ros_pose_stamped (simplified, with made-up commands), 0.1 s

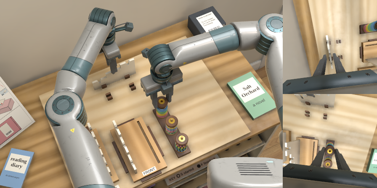R 549 -70 128, 0 0 -100, -1 -100 0, 42. L 769 29 124, 0 0 -100, -100 0 0, 29. Base. Camera -10 209 1279, 47 -17 -87, -42 -90 -5
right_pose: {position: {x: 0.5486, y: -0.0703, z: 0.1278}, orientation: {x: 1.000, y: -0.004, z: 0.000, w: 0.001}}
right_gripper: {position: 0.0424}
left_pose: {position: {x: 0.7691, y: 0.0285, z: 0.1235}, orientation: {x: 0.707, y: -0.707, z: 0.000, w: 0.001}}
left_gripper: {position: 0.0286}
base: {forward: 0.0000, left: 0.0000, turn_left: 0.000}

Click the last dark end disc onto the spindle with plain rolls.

right_pose: {position: {x: 0.5482, y: -0.0702, z: 0.1112}, orientation: {x: 1.000, y: -0.004, z: 0.000, w: 0.000}}
right_gripper: {position: 0.0276}
left_pose: {position: {x: 0.7690, y: 0.0286, z: 0.1241}, orientation: {x: 0.707, y: -0.707, z: 0.000, w: 0.001}}
base: {forward: 0.0001, left: -0.0001, turn_left: 0.000}
